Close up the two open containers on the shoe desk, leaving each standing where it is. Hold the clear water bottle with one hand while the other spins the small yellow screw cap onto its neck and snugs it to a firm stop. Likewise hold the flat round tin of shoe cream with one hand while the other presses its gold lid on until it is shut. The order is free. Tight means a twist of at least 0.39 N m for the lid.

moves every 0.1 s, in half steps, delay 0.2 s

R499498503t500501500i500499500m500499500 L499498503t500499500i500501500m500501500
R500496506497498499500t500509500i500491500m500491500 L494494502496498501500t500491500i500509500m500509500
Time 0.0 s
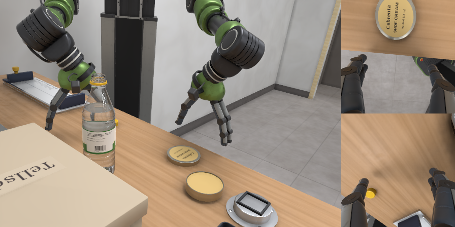C523 R447579414501600499405500468126t500425646i512573647m488573647e412509493 L526580418500600500422500563126t500575645i512426647m488426647e524499489

R504492511497496499500t500512500i500488500m500488500 L489488500489492506500t500488500i500512500m500512500
R508488516495494498500t500511499i500489499m500489499 L480482497481488511500t500489500i500511500m500511500
R510486522494492496500t500510499i500490499m500490499 L472478493474482516500t500489500i500511500m500511500
R512484527492490495500t500511500i500489500m500489500 L465476492468480518500t500489500i500511500m500511500
R516482530492490495500t500512500i500488500m500488500 L460474489465478521500t500497500i500502500m500502500
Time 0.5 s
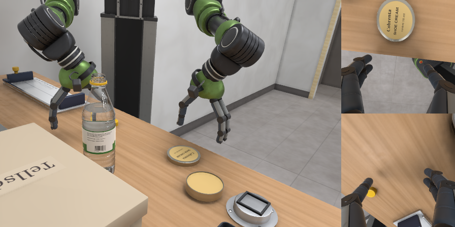C523 R448578416502600497406501465102t500440645i512559647m488559647e412511496 L524578417496600492419501558103t500561646i512441647m488441647e523504495

R517484534490488495500t500512500i500488500m500488500 L455476489462478523500t500487501i500510501m500510501
R520484535489486493500t500512500i500488500m500488500 L453478490460480524500t500499500i500501500m500501500
R521486539487484494500t500512500i500488500m500488500 L449480489459482522500t500489500i500509500m500509500
R522486543487484494500t500512500i500488500m500488500 L449484489459482522500t500502499i500498499m500498499
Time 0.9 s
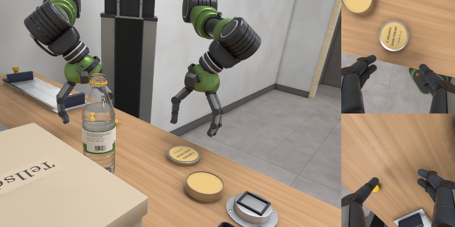C523 R451576421505600492409501459073t500454645i512544646m488544647e411514502 L517574414487595471412502548083t500550647i512449647m488449647e521510506

R523488545487484494500t500503500i500498500m500498500 L446488488457484522500t500492499i500506499m500506499
R524490547487484494500t500512498i500491499m500491499 L446492488457486522500t500505499i500497499m500497499
R523490545487482494500t500502500i500498500m500498500 L445496489455488523500
R525492544487482494500t500512498i500490499m500490499 L444500487455488523500
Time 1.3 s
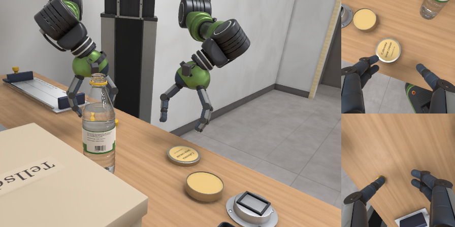C523 R455574427509599485413501451053t500465645i512535646m488535646e410516510 L508572412480584450408501539077t500546646i512453646m488453646e519515517

R522492543487484494500t500500501i500500501m500500501 L444504487455488521500t500502500
R522494541488486496500t500508499i500494499m500494499 L444508487454488519500
R518494536488488496500t500496501i500502500m500502500 L444512487453490517500
R516494532490488497500 L446516488455490517500
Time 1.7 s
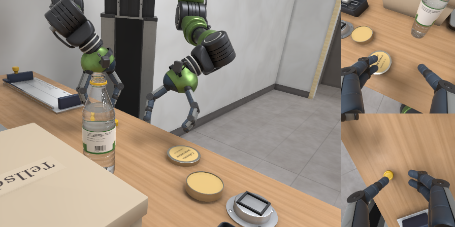C523 R458573433513597480417500444041t500471645i512530646m488530646e409518517 L500572409475569432406499534086t500552645i512449646m488449646e516518526

R515494529492490496500 L453516490461490515500
R514494525492492496500 L460516489466490511500
R510496520495494498500 L472512493475492507500
hold
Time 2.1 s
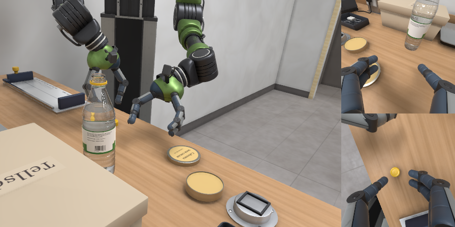C523 R461572438516596476421498439045t500469645i512531646m488531646e408519522 L491574406474547416404499528086t500552645i512449646m488449646e514518529

hold
hold
R501498502
hold
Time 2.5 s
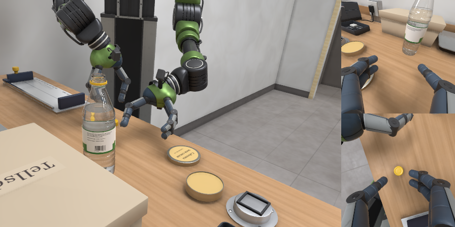C523 R462572439517595475422498438046t500468645i512531646m488531646e408519523 L490575405475541412404499526086t500552645i512449646m488449646e514519529

hold
hold
L499498503
R499498503 L499496503
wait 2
L499498503
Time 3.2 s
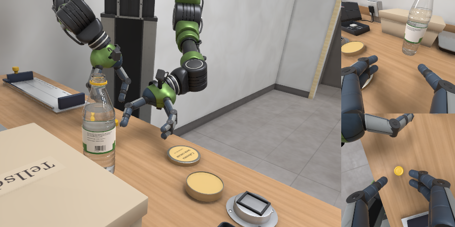C523 R462571439517595475422498438046t500468645i512531646m488531646e408519523 L489575405475541412404499527086t500552645i512449646m488449646e514519529

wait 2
R503512497507500506500 L499498503
R507526491515500511500
R511544485522500518500
R513554482525500521500
R510552486522500518500
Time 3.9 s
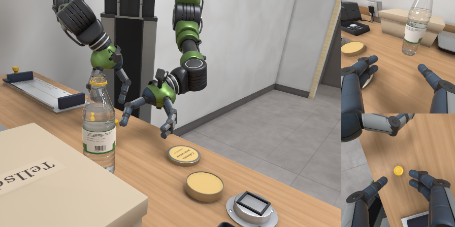C523 R463575438513597480422498438046t500468645i512531646m488531646e410518518 L489575405475541412404499527086t500552645i512449646m488449646e514519529

R505546492515500511500
R502538499
R499534503
R499522503
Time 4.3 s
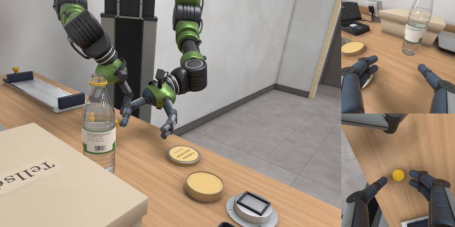C523 R464582436505599490422498438046t500468645i512531646m488531646e414516510 L489575405475541412404499527086t500552645i512449646m488449646e514519529

hold
hold
hold
hold
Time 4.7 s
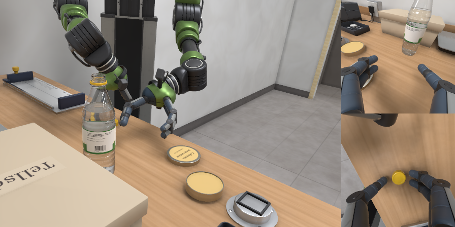C523 R464586436505599490422498438046t500468645i512531646m488531646e414516509 L489575405475541412404499527086t500552645i512449646m488449646e514519529

hold
Rt500504500i500497500m500497500
Rt500505500i500496500m500496500
Rt500505500
Rt500505500i500496500m500496500
Rt500505500i500496500m500496500
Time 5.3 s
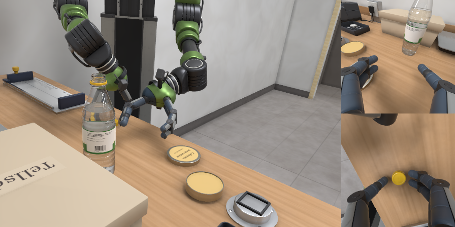C523 R464586436505599490422498438038t500472645i512528646m488528646e414516509 L489575405475541412404499527086t500552645i512449646m488449646e514519529

Rt500505500i500496500m500496500
Rt500505500i500496500m500496500
Rt500505500i500496500m500496500
Rt500505500i500496500m500496500
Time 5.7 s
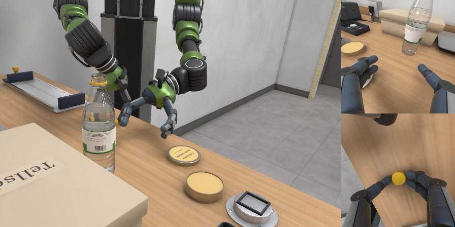C523 R464586436505599490422498438028t500478645i512523646m488523646e414516509 L489575405475541412404499527086t500552645i512449646m488449646e514519529

Rt500499500i500501500m500496500
Rt500502499i500499500m500499500
Rt500505498i500496499m500498499
Rt500509497i500493498m500496498
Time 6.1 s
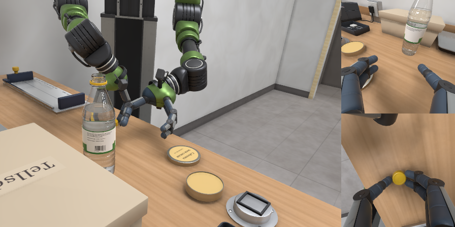C523 R464586436505599490422498438026t500479646i512523647m488521646e414516509 L489575405475541412404499527086t500552645i512449646m488449646e514519529

Rt500509497m500495498
R498494501
R500470500i500493498 L496494495496500501500
R499440496 L495492487493500503500
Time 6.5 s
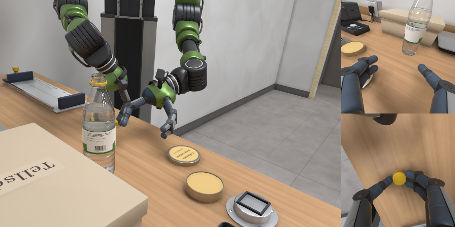C523 R464586436505599490422498438024t500481645i512522646m488521646e414516509 L489575405475541412404499527086t500552645i512449646m488449646e514519529

R499418479497500499500 L489488476489500504500
R497404456494500496500 L482486470487498505500
R495390429492500495500 L472486466482494504500
R492378411491500493500 L463486469482490503500
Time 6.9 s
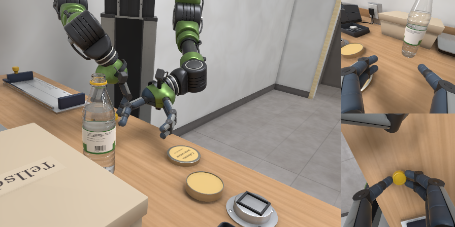C523 R464577434505599490422498438024t500481645i512522646m488521646e414515508 L488574403475537411404498527086t500552645i512449646m488449646e514518526

R491368397488500492500 L452484475482484503500
R489366391488500492500 L444478482482480503500
R490366388486500492500 L442472494485480501500
R492368386486500490500 L446468503489482500500
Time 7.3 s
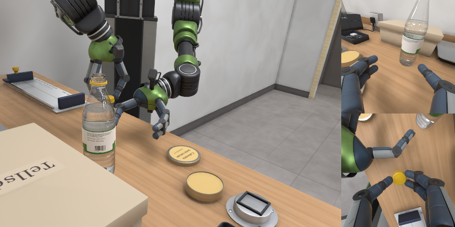C523 R463559420509598484422498438024t500481645i512522646m488521646e416511498 L483571397480528406402499521086t500552645i512449646m488449646e512517524

R496372382486500490500 L454464509491484499500
R499378379486500492500 L464464511494488500500
R503394388489500493500 L470466511496490500500
R505414404489500493500 L478470508
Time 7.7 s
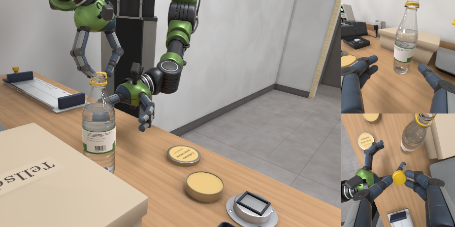C523 R462538401514596477422497438024t500481645i512522646m488521646e418502482 L475567397489522403401500511086t500552645i512449646m488449646e509518528

R502442437 L484478508498496501500
hold
hold
hold
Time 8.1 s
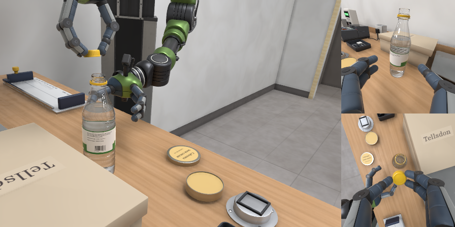C523 R463526386517595473422497438024t500481645i512522646m488521646e419493472 L471563398493521403400500507086t500552645i512449646m488449646e509519530

hold
R501498502
L499498496
L494498472
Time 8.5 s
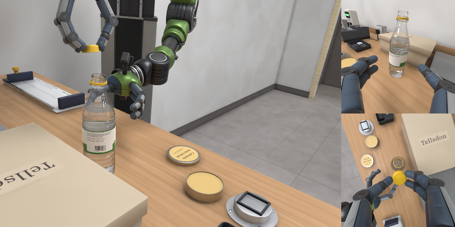C523 R463525386517594472422496438024t500481645i512522646m488521646e419493472 L471562398493521402400500507086t500552645i512449646m488449646e509519531

L491498448t500495500i500505500m500505500
L490498427i500506500m500506500
L489498419t500495500i500506500m500506500
L491498420t500496500
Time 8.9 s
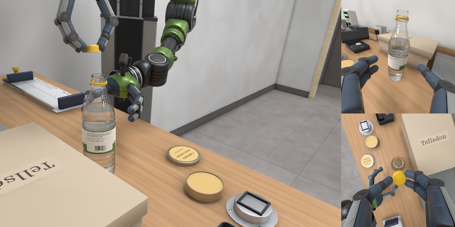C523 R463525386517594472422496438024t500481645i512522646m488521646e419493472 L470562392493521402400500507079t500549645i512452646m488452646e507517523

L493498430t500489499i500508500m500508500
L497496452t500495500i500506500m500506500
Lt500495500i500505500m500505500
Lt500495500i500505500m500505500
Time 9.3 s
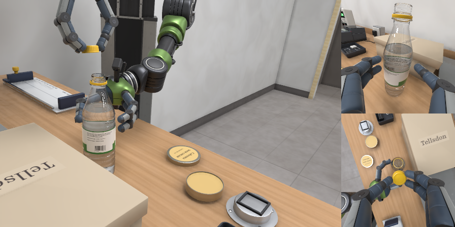C523 R463525386517594472422496438024t500481645i512522646m488521646e419493472 L469562379493521402400500507063t500540645i512460646m488460646e505512510

Lt500495500i500500501m500505500
Lt500499500i500501500m500501500
Lt500490498i500509499m500508499
Lt500479495i500518497m500516497
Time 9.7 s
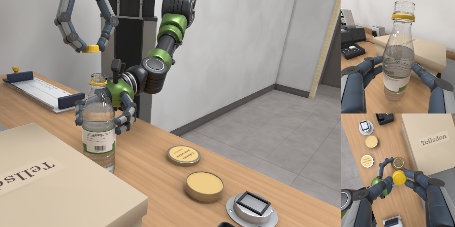C523 R463525386517594472422496438024t500481645i512522646m488521646e419493472 L469562379493521402400500507060t500538645i512460647m488461646e505511508

L498498501t500473493i500523496m500522496
L499502503
L499508503t500474492i500524495m500523495
hold
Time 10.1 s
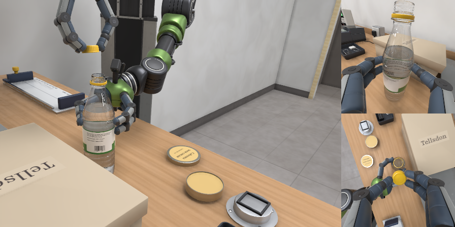C523 R463525386517594472422496438024t500481645i512522646m488521646e419493472 L469562378493521402400500507054t500534644i512463646m488463646e505511508

Rt500507499i500492498m500494499 Lt500475493
R500500500
hold
hold
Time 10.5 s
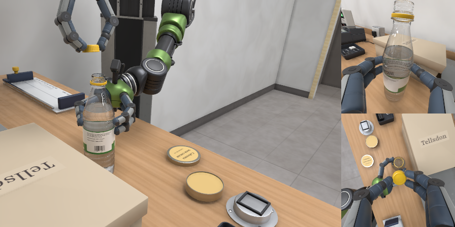C523 R463525386517594472422496438024t500480646i512522646m488520646e419493472 L469562378493520402400500507054t500534644i512463646m488463646e505511507

hold
R507504489508500504500
R517510477514500510500
R527516462523500515500
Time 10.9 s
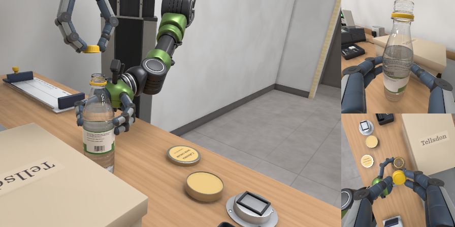C523 R463525386517595473422496438024t500480646i512522646m488520646e419492471 L469562378493520402400500507054t500534644i512463646m488463646e505511507

R531520457526500518500
R528524462523500517500
R522524473518500515500
R510526488512498508500
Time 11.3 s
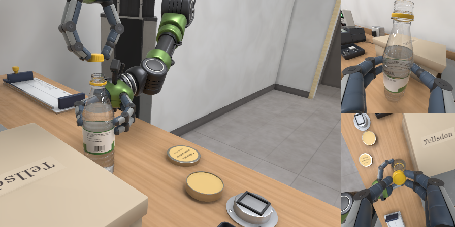C523 R468529378508599487422498438024t500480646i512522646m488520646e425476460 L469562378493520402400500507054t500534644i512463646m488463646e505511507

R503524497
R499522503
R499520503
hold
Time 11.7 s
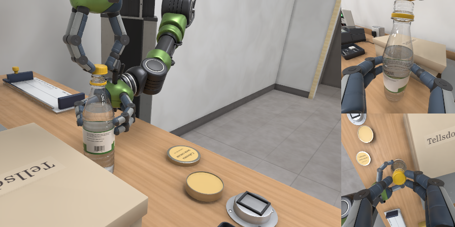C523 R469533377505599491422498437024t500480646i512522646m488520646e428464454 L469562378493520402400500507054t500534644i512463646m488463646e505511507

hold
hold
hold
hold
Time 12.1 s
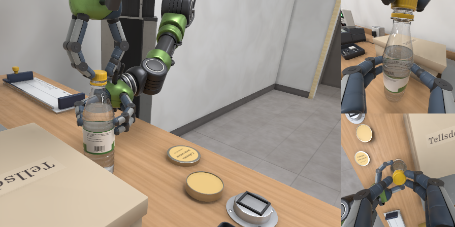C523 R469534377505599491422498437024t500480646i512522646m488520646e428462453 L469562378493520402400500507054t500534644i512463646m488463646e505511507

R500500504t500514494i500488496m500490496
R500504504500504500500t500523489i500482493m500483493
R500504504500514500500t500524488i500480492m500481493
R500502504500526500500t500524489i500479492m500480493
R500502506500540500500
R500500504500552500500
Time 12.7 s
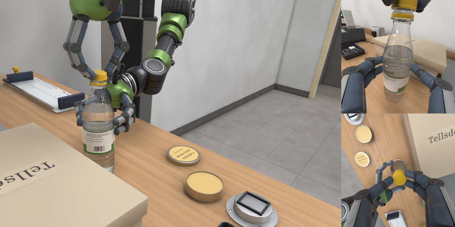C523 R469535377504599490417498444022t500482645i512521646m488520646e428466454 L469562378493520402400500507054t500534644i512463646m488463646e505511507

R500500504500560500500
R501502504500564500500
R501502504500564500500
R501502502500564500500
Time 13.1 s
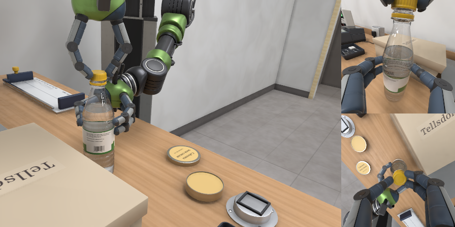C523 R469535377501599489405498468022t500482645i512522646m488520646e426477460 L469562378493520402400500507054t500534644i512463646m488463646e505511507

R501502502500564500500
R501500502499564498500
R501500502499564498500
R501502502500564500500
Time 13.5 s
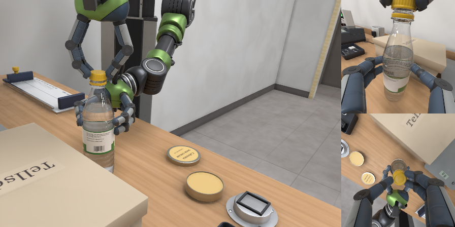C523 R469535377497599490400498502022t500482645i512522646m488520646e426484465 L468562378493520402400500508054t500534644i512463646m488463646e505511507

R500502500500564500500
R500502500498564501500
R500502500498564501500
R500502500498564501500
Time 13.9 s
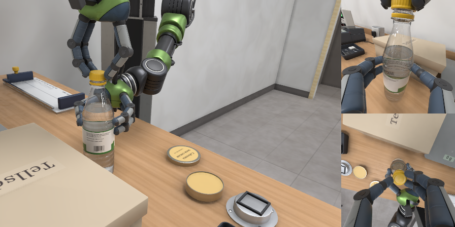C523 R470535377494599492408498540022t500482645i512521646m488520646e427488469 L468562378493520402400500508054t500534644i512463646m488463646e505511507

R500500500500564500500
R500500500500564500500
R500500500500558500500
R500500500498548501500t500518493i500483495m500485495
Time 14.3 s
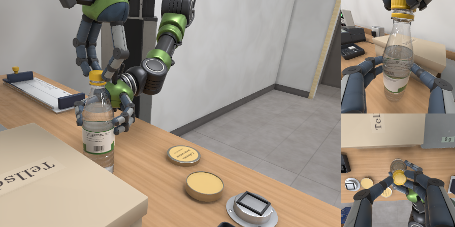C523 R470535376492599494425498566022t500482645i512521646m488520646e429489471 L468562378493520402400500508054t500534644i512463646m488463646e505511507

R499498503498532501500t500506498i500494499m500495499
R499496503500518500500t500499500i500501500m500501500
R499496503500508500500t500498500i500502500m500502500
R499496503500500500500t500498500i500503500m500503500
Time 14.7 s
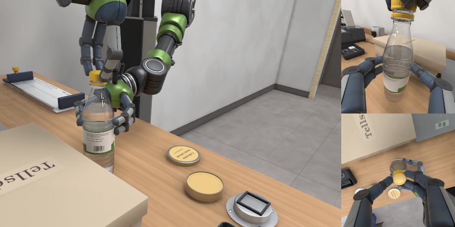C523 R470535376491599496441498581025t500480645i512523646m488521646e430490472 L468562378493520402400500508054t500534644i512463646m488463646e505511507

R499498503499476503500t500497500i500504500m500504500
R499498503498450505500t500492500i500506500m500505500
R497500503494426507500i500503500m500504500
R497500503491410505500m500503500
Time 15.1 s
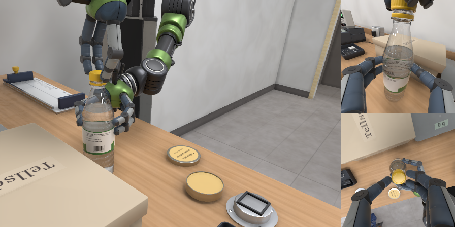C523 R470535376490599494433497574033t500475645i512527647m488525646e430490472 L468562378493520402400500508054t500534644i512463646m488463646e505511507

R497502503491400505500t500499500
R497500503491396503500
R497500503490396502500
R497500503489394500500
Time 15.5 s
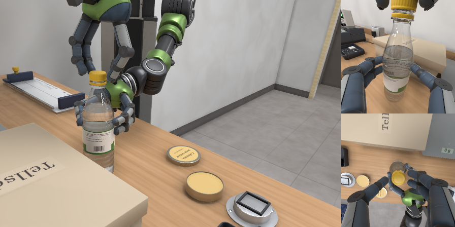C523 R469535377491598485405496532040t500471645i512528647m488527646e427490471 L468562378493520402400500507054t500534644i512463646m488463646e505511507

R497500503489394498500
R497500503490394497500
R497500503490394495500
R495500504492396495500t500504500i500496500m500496500
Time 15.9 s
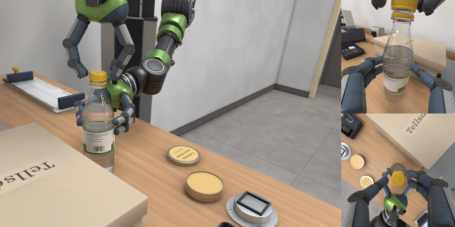C523 R469535377504597477405496469040t500471645i512528647m488528646e424487468 L468562378493520402400500507054t500534644i512463646m488463646e505511507

R494500502492402495500t500505500i500495500
R497498503493414494500t500505500i500495500m500496500
R497498503496440495500t500505500i500495500m500496500
Rt500505500i500495500m500496500
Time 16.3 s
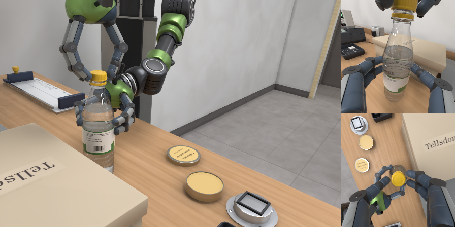C523 R468536377517596477429496429032t500476645i512524647m488524646e424479461 L468562378493520402400500507054t500534644i512463646m488463646e505511507

Rt500505500i500495500m500496500
Rt500499500i500499500m500496500
R499498503500498500500t500505499i500496499m500497500
Rt500515494i500488496m500491497 Lt500476494i500524494m500523495
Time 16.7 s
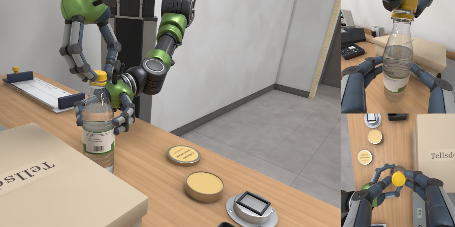C523 R468535377521596480440496420026t500478646i512521647m488520647e424474458 L468562378493520402400500507054t500534644i512463646m488463646e505511507

R501498504t500525489i500481493m500484494
Rt500526487i500479491m500481492
R501496502500502500500t500525488m500481492
R501496502500514500500i500479492
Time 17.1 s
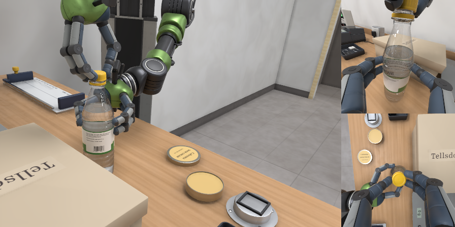C523 R468536377521596480440496420022t500481644i512520646m488520646e424474458 L468562378493520402400500507054t500534644i512463646m488464646e505511507

R501496502500530500500
R501496504500548500500
R502496506500562500500
R502496506499570498500
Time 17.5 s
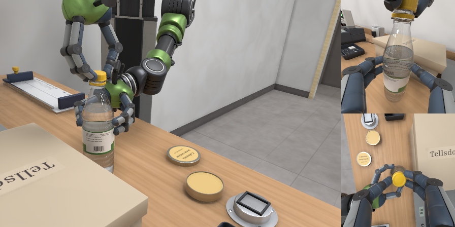C523 R469536377518596477431496428022t500481644i512520646m488520646e423479461 L468562378493520402400500507054t500534644i512463646m488464646e505511507

R502496506499572498500
R502498506499574498500
R503498503499574498500
R503496503499574498500
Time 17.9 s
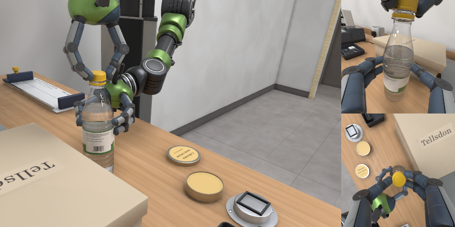C523 R469536377507596472407496464022t500481644i512520646m488519646e423488468 L468562378493520402400500508054t500534644i512463646m488464646e505511507

R503496503499574498500
R503496503497574499500
R503498503497574499500
R503496501498574501500
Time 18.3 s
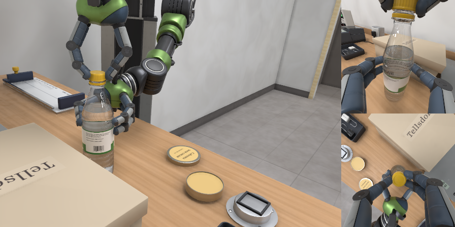C523 R469536377497596471400496499022t500481644i512520646m488519646e425494474 L468562378493520402400500508054t500534644i512463646m488464646e505511507

R503496501500574500500
R503498501500574500500
R503498501497574499500
R503498501498574501500
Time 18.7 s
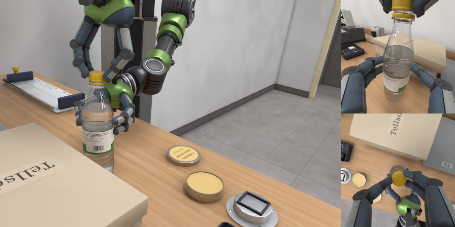C523 R469536377485596475408496538022t500481644i512520646m488519646e428495477 L468562378493520402400500508053t500534644i512464646m488464646e505511507

R503496501498572501500
R503496501498566501500
R502496499498556501500t500518493i500484494m500485495
R500496500498538501500t500506498i500494499m500495499
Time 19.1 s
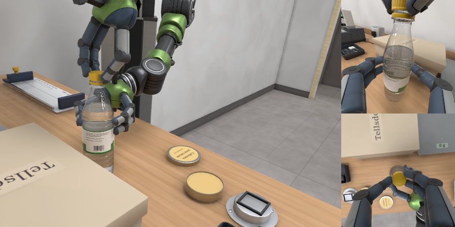C523 R469536377476596483432496573022t500481644i512520646m488519646e432493477 L468562378493520402400500508053t500534644i512464646m488464646e505511507

Rt500499500i500501500m500501500
Rt500498500i500502500m500502500
R500498504t500498500i500503500m500503500
Rt500497500i500504500m500504500
